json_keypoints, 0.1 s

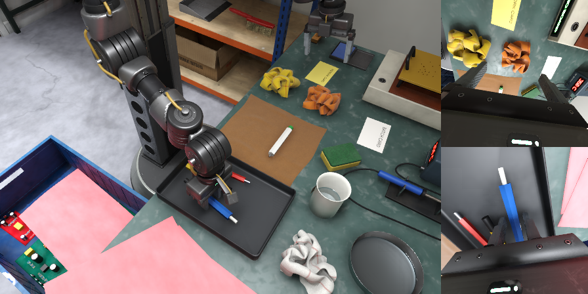R 400 -331 25, 0 0 -100, -14 -99 0, 36. L 453 200 174, 17 0 -98, 98 0 17, 110. Base. Camera 637 -634 741, -35 51 -79, 83 56 0
{"right": {"points": [399.9, -331.4, 145.1, 403.5, -303.7, 25.1, 395.9, -358.7, 25.1]}, "left": {"points": [432.1, 199.8, 292.3, 516.9, 200.2, 185.4, 388.9, 200.0, 162.8]}, "base": [0.0, 0.0, 0.000]}

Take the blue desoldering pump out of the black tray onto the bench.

{"right": {"points": [399.8, -331.3, 138.0, 403.6, -303.6, 18.0, 396.1, -358.7, 18.0]}, "left": {"points": [432.2, 200.0, 292.2, 517.0, 200.4, 185.3, 388.9, 200.1, 162.8]}, "base": [0.2, 0.0, 0.000]}
